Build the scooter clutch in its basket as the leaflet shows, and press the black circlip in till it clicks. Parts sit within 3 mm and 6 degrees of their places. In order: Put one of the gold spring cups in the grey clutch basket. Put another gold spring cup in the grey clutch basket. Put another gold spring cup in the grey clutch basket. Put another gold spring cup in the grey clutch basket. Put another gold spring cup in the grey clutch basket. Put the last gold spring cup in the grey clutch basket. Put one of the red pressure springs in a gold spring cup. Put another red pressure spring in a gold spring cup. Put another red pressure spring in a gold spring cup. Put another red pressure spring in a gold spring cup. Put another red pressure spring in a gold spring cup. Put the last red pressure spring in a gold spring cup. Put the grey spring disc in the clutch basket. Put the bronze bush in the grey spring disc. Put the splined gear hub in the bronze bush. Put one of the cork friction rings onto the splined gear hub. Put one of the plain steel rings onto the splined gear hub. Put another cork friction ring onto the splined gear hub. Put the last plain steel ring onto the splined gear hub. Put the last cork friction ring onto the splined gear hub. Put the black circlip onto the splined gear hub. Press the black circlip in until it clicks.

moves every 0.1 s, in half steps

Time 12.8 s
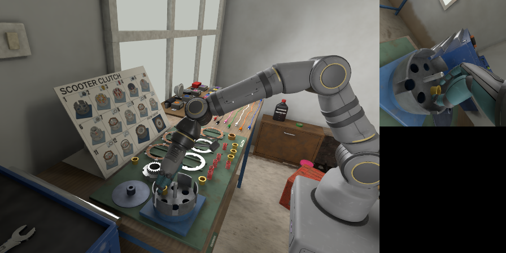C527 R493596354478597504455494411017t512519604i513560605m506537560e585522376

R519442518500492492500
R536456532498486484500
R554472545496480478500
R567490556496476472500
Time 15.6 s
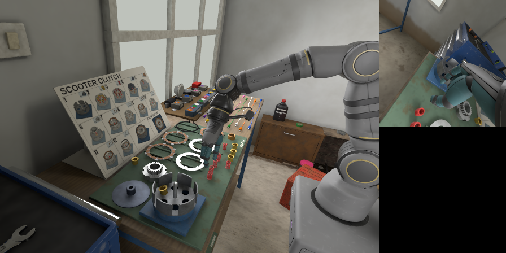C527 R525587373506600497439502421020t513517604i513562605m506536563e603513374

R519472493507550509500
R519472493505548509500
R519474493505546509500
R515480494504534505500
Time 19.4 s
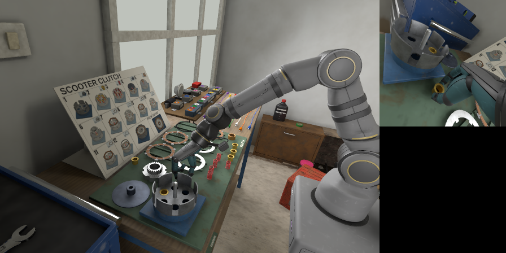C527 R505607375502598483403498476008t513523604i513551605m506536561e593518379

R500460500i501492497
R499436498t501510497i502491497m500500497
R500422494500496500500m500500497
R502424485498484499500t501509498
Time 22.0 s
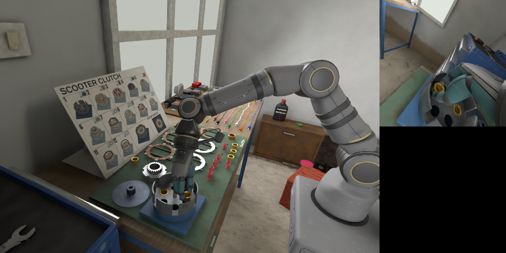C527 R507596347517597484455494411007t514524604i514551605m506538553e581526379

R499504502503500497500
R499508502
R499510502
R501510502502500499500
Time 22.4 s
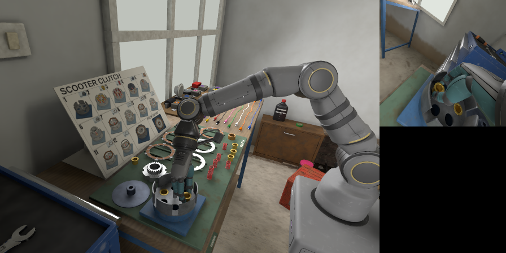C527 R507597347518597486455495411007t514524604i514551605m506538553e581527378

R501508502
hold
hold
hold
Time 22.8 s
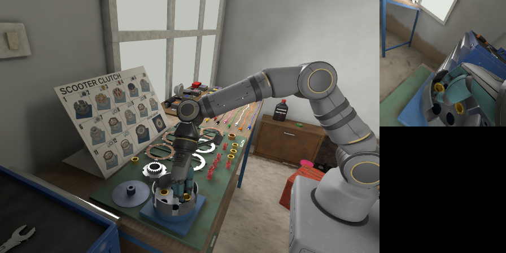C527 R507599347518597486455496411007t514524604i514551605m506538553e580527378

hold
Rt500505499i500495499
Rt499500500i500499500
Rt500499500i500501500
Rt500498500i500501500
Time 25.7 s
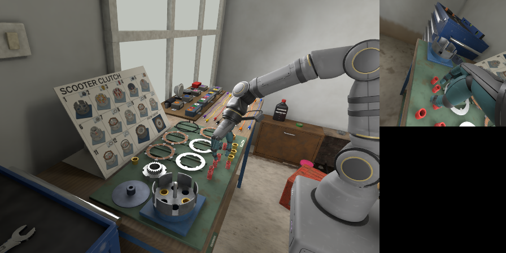C527 R537595393509598482414499449020t513516604i513562605m505537562e608512377

R580524617504542499500
R577524616504542499500
R570522605504538499500
R560520589504532499500
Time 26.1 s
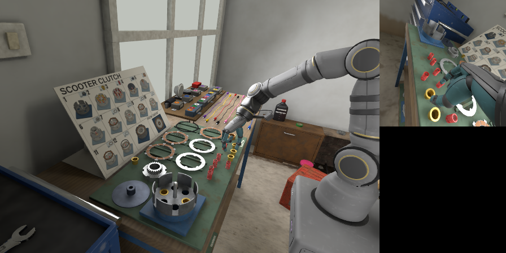C527 R549599411505598482405499469020t513516604i513562605m505537562e612512378

R545514564502522499500
R525508539
R511504518
hold
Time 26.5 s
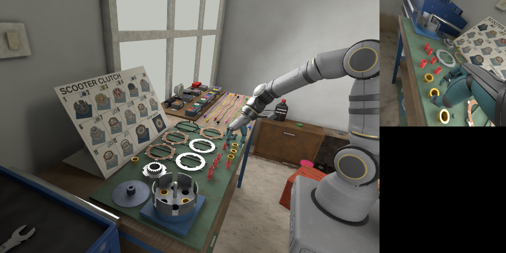C527 R553600417504598483403500476020t513516604i513562605m505537562e612512380

R501500502
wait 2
R499510502
R497522503
R497532503
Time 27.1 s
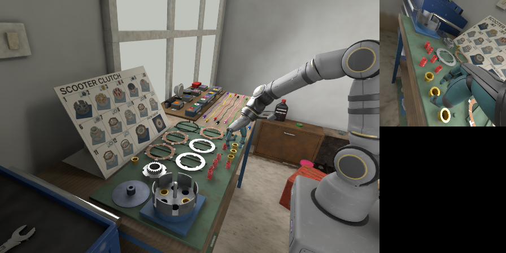C527 R553602417504598483403500476020t513516604i513562605m505537562e612512381

R499534502t500503500i500498500
R501528502t500505500i500495500
R501520502t500505500
R500512500t500505500i500495500
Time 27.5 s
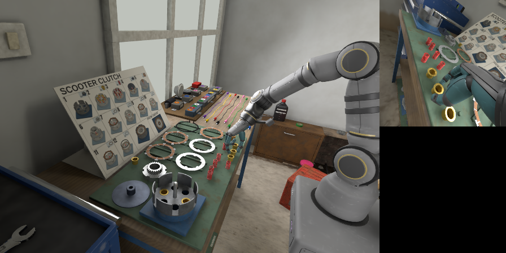C527 R553606418504598483403500476015t513520604i513559605m505537562e611513383

Rt500504500i500495500
Rt500504500i500495500
Rt500504500i500495500
Rt499504500i500495500
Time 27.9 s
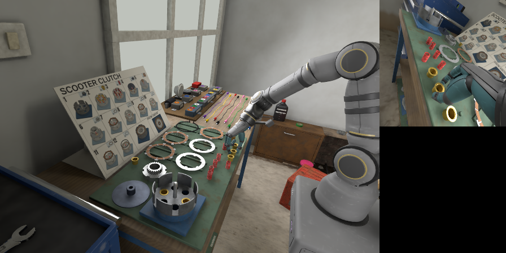C527 R553607417504598483403500476009t513524605i513554606m505537562e611513384

Rt500502499i501497499
Rt500506498i501493498m500500498
R498496501t501510496i501490496m500500497
R498482499t501510497i501491497
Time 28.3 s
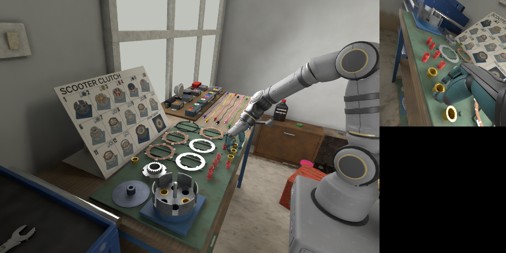C527 R553607417504598483403500476007t513525604i513552605m505537560e611513384

R495464495t501510497i501490497m500500497
R487450483500502500500
R476444467500504500500m500500497
R459446443498506501500
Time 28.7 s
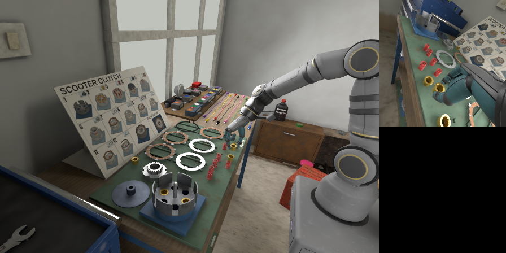C527 R551599414504598483403500478007t513525604i513552605m505537557e612512379

R445450422498506501500
R432458403496506501500m500500498
R423466393496506501500
R419472385497508503500
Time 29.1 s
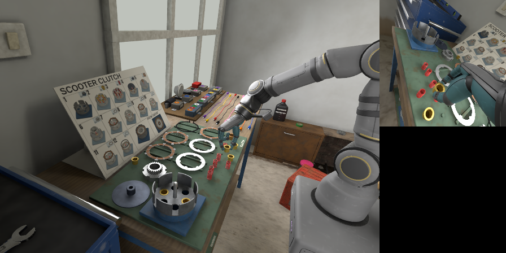C527 R540593400503598481402499481007t513525604i513552605m505537555e615510371

R416474384497508503500m500500498
R418474382497508503500
R418474382497508503500
R418474382497508503500
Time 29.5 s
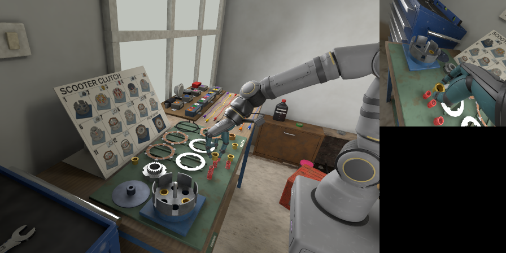C527 R527589381501598480401498485006t513525604i513552605m505537553e615509367

R418474382497508503500
R416474382497508503500
R416476382497508503500
R416478382497508503500
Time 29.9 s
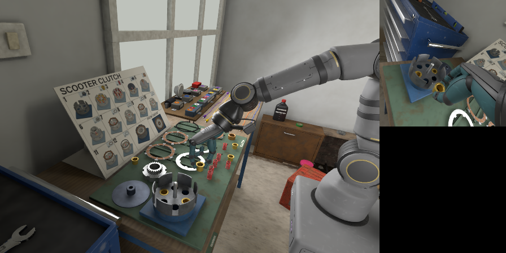C527 R514585362500598479401497489006t513525604i513552605m505537553e612510366

R419482385497508503500
R428494397497508503500
R439508413497506503500
R456528437
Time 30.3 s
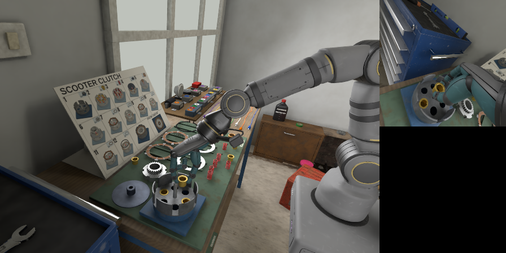C527 R503585346498597478400496493006t513525604i513552605m505537553e604512367

R470544458
R484558480498502501500
R493564491
R499550498
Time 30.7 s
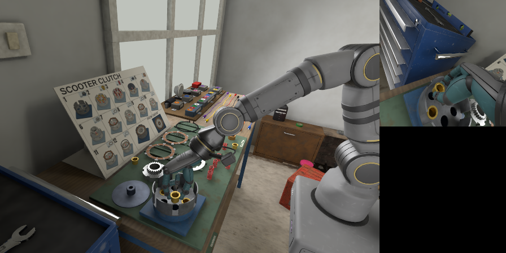C527 R500592343498597477400496494006t513525604i513552605m505537553e597514368

hold
hold
hold
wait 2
R501504502502500501500
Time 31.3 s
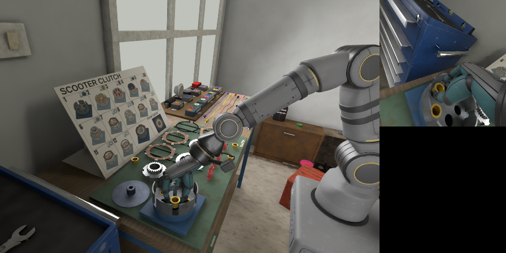C527 R500596342497597477400496494006t513525604i513552605m505537553e596515368

R501508504503500503500
R501510504
R501510504
R501508502
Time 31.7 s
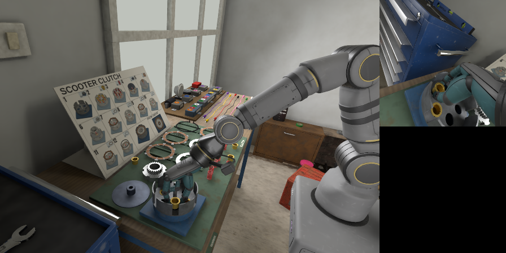C527 R500597343496598478400495494006t513525604i513552605m505537553e596515368

R501508502
hold
hold
hold
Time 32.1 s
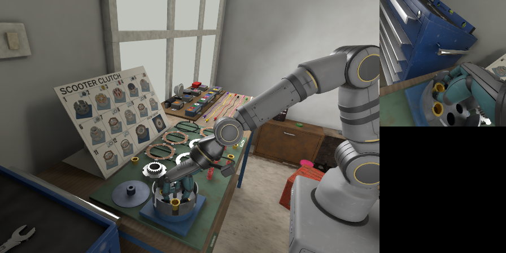C527 R501599343496598478400494494006t513525604i513552605m505537553e595515368

hold
Rt501505499i501495499
Rt500499500i500499500
Ri500501500
Rt500498500i500501500
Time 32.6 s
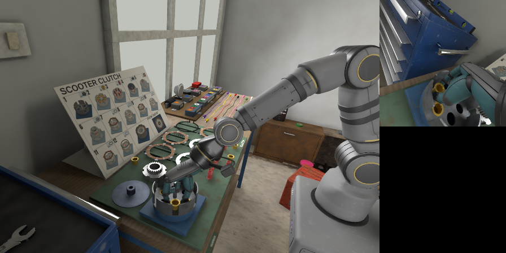C527 R501599343496598478400495494009t513524604i513554605m505537553e595515368

Rt500498500i500502500
Rt500498500i500503500
Rt500497500i500504500
hold
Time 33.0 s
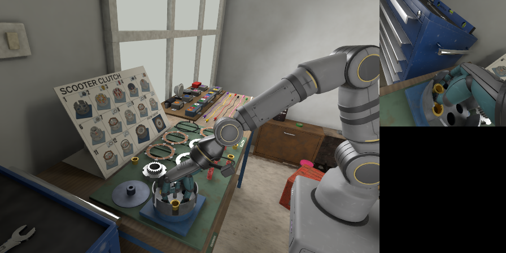C527 R501599343496598478400495494013t513521604i513557605m505537553e595515368

hold
Ri500501500m500500502
R501484502t500499500i500502500m500500505
R501460502
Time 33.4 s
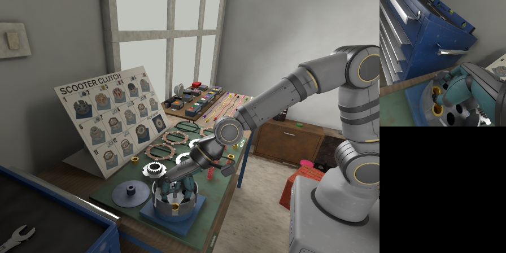C527 R501598343496598478400495494015t513520604i513559605m505537556e595515368

R502438506t500496501i500504500m500500505
R507432511502500501500m500500505
R517440524504498501500
R533458543508494500500
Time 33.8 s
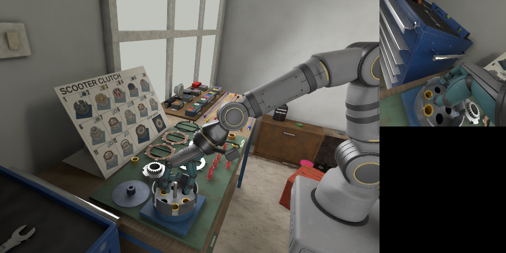C527 R502588345495598480400494493020t513516605i513563605m505537562e600513367

R549476563511490501500
R562494583515488500500
R575510598517484502500
R581520606519484501500
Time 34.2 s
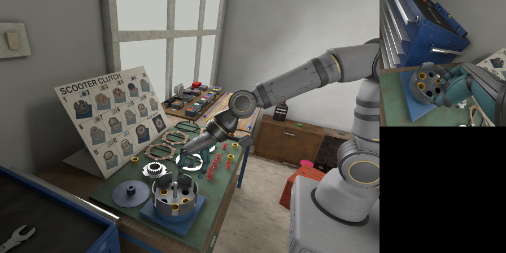C527 R511587358496599487401494486021t513516605i513563605m505537562e609510366

R584526610519482501500
R585528612521482500500
R585530612521482500500
R587530613521482500500
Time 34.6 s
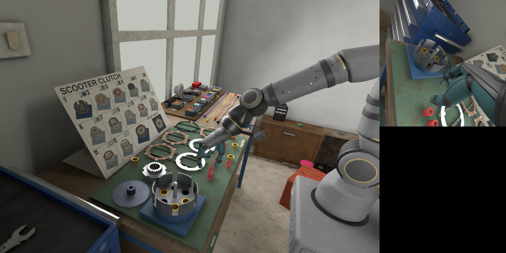C527 R525592375496600497403495477021t513516605i513563605m505537562e616509364

R587530613521482500500
R587530613521482502500
R585530612521482502500
R584530610519482501500
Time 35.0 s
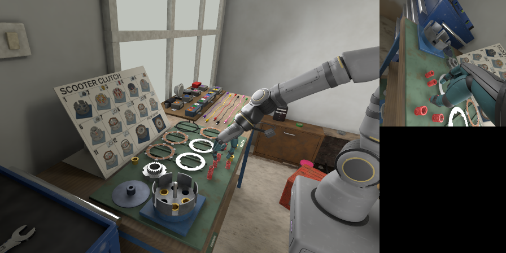C527 R538596393494600508406497467021t513516605i513563605m505537562e619509363

R577528599518484499500
R565524584515488500500
R548516561513492501500
hold
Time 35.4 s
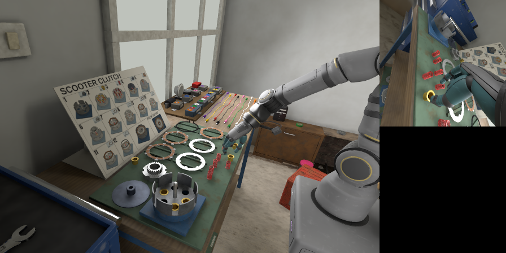C527 R548600406493599515408499461021t513516605i513563605m505537562e619509366

R513504517
hold
hold
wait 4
R498500501
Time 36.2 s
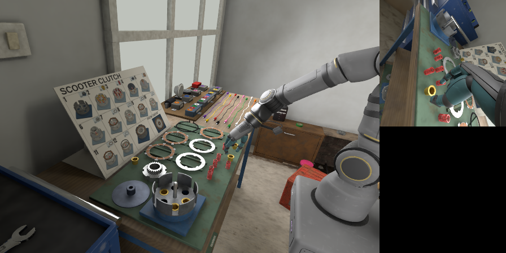C527 R549600407493598516408500461021t513516605i513563605m505537562e619509366

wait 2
R496512501
R497524503
R499532502
R499532502t500505500i500497500
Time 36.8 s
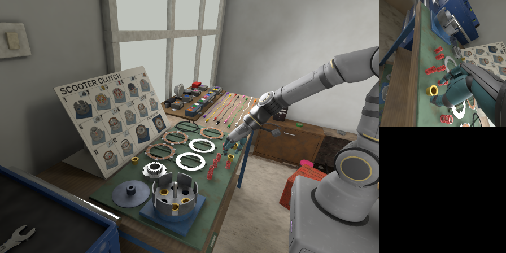C527 R548603407493598516408500461021t513516605i513563605m505537562e618509368

R501526502t500507500i500495500
R498520501i500495500
Rt500506500i500495500
Rt500505500i500495500
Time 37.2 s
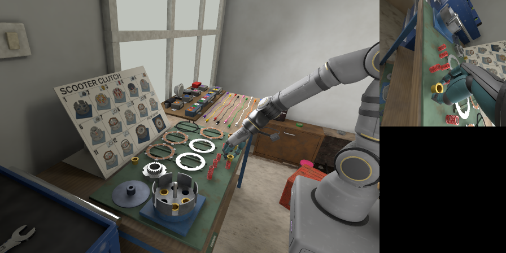C527 R548607407493598516408500461012t513523605i513558605m505537562e616509370

Rt500505500i500495500
Rt500506500i500495500
R501500502t500504499i500497499
Rt501508497i501493497m500500498
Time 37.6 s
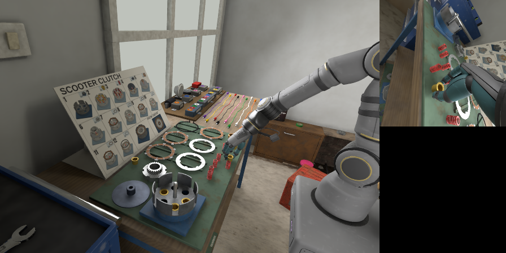C527 R548607407493598516408500461007t513526605i513555606m505537562e616509370

Rt501511496i502489496m500500497
R500496500
R498482501t500508497i501491498m500500497
R495464497t500504499i500495499m500500497
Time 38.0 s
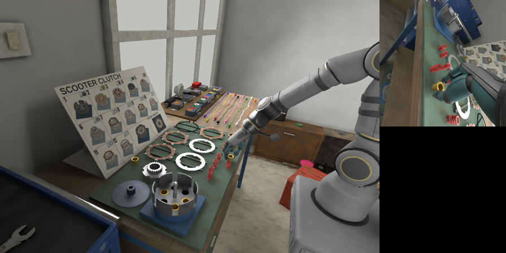C527 R548606407493598516408500461005t513528604i513554605m505537559e616509370

R486452487500502500500t500503499i500496499
R472446474500506500500m500500497
R452448455501510502500m500500499
R436450439501514502500
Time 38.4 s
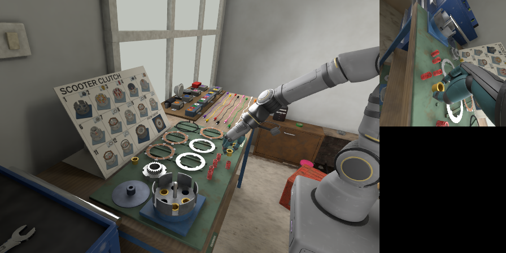C527 R545599404493598517407500463007t513526604i513554605m506537556e619509365

R421458422501516504500
R412464412501518504500
R404470406503518503500
R401472403503520503500
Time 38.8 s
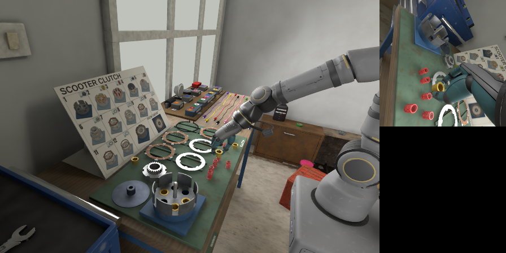C527 R532593391494598518404499471007t513526604i513554605m506537556e620509362

R398474401501520504500
R398472399502520506500
R397474398500520506500t501505499
R398476399500520508500
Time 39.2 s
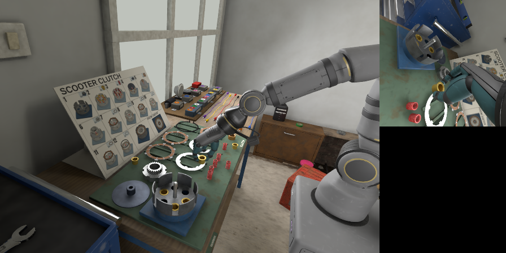C527 R517589376495598521402499481007t513526604i513554605m506537556e614509364

R404484408500520508500t500505499
R414496420502518506500i501495499
R431514438502514506500t500506499i501494499m500500499
R450530456501510504500t500507498i501493498
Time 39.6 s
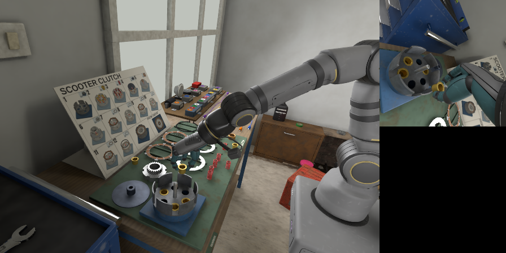C527 R503588362495598521400497491006t513527604i513554605m506537556e603512367

R470544473i501494499m500501498
R486552485t500504499i500496499m500500499
R495540495m500500501
Ri501495499
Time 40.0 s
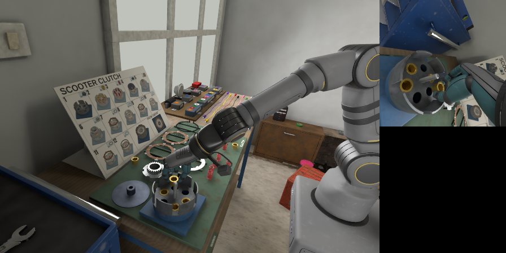C527 R499595358494597522400496493006t513527604i513555605m506537555e597514367

R501510502
hold
hold
hold
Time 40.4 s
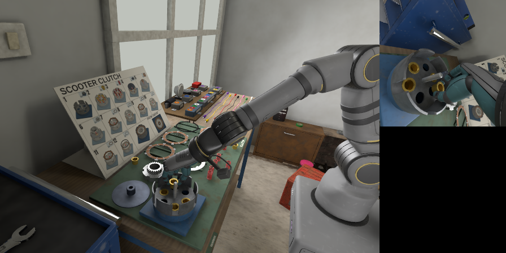C527 R499596359494597522400495493006t512527604i513554605m506537556e596515367

hold
hold
R501498502
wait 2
R504500505496500501500
R507504509492500502500
R507508509492500502500
R504510505
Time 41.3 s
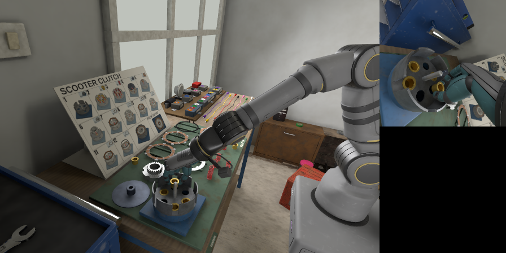C527 R500597359493598519400494493006t512527604i513554605m506537556e597514367

R501510504
R501508502
hold
hold
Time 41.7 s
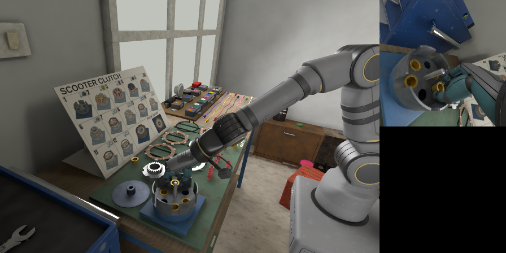C527 R500598359493598518400494493006t512527604i513554605m506537556e596514367

hold
Rt501504499
R500500500
hold
hold
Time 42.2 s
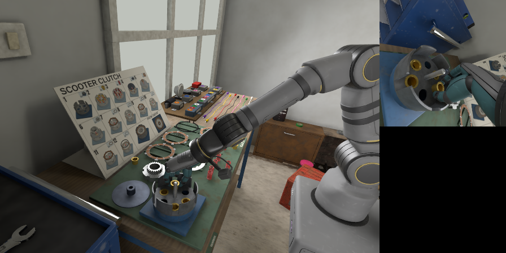C527 R500598359493598518400494493007t513526604i513554605m506537556e596514367

hold
Rt501504499i500497499
Rt500501500i500499500
Rt500499500i500501500
Rt500498500i500501500
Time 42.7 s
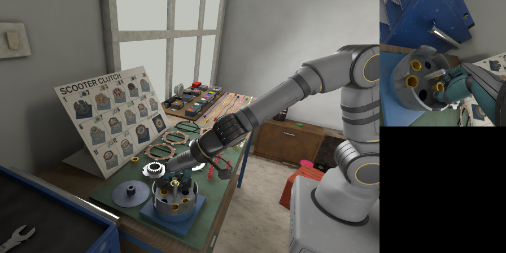C527 R500598359493598518400494493007t513526605i513555605m506537556e596514367

Rt500498500i500502500
Rt500497500i500503500
Rt500494500i500505500m500500501
Rm500500503
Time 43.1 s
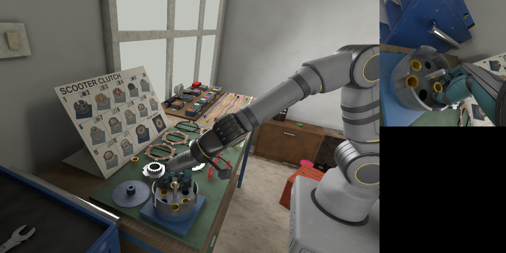C527 R500598359493598518400494493013t513522605i513558605m506537556e596514367

Rm500500505
Ri499500500
R500494500i500499500m500500503
R502472501m500500502
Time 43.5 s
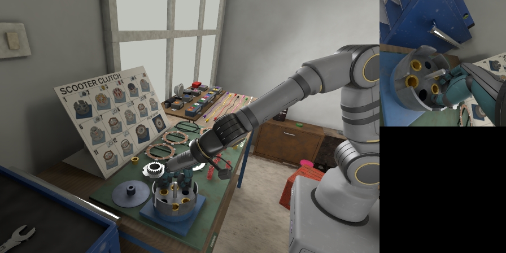C527 R500598359493598518400494493017t513519605i513560605m506537561e596514367

R503448503t500497500i500502500
R512436513498506501500
R522440527496510501500
R540456549492520502500
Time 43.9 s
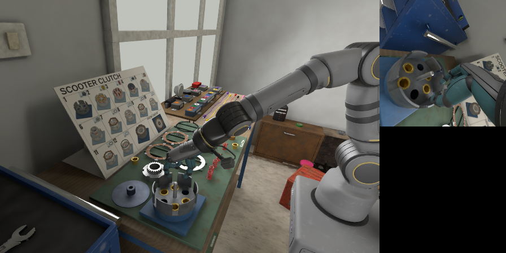C527 R501590361493598518400494495020t513517605i513562605m506537562e601513367

R557474571488528503500
R573494592486538504500
R585508607485546504500
R592518616483550505500
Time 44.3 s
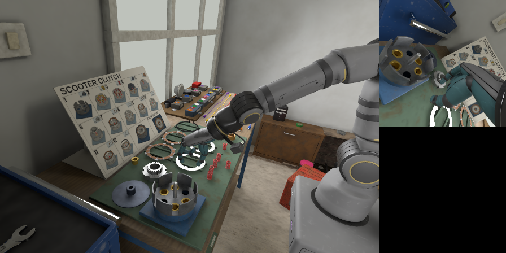C527 R511588373494599513401492513021t513516605i513562605m506537562e611510365

R597522619483550505500
R597524619483550505500
R597526619483550505500
R597526619483550505500
